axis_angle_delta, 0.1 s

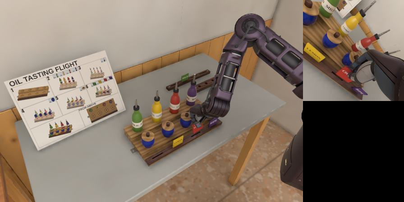R 425 -120 91, -11 -15 -98, 88 -48 -2, 0, tips 12 32 103, 19 43 105, 4 44 105, -8 35 47, -18 35 43. Base. Camera 260 514 766, 39 -64 -66, -86 -52 0

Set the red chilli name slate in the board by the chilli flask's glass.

position: 0.0 0.0 -1.5; rotation: 0.78 -0.51 0.35 0.3; thumb: 0.2 1.3 -0.4; index: -0.2 -0.7 -0.3; middle: 0.0 -0.6 -0.3; ring: 0.0 -0.1 0.1; little: 0.0 0.0 0.0
base: 0.0 0.0 0.0
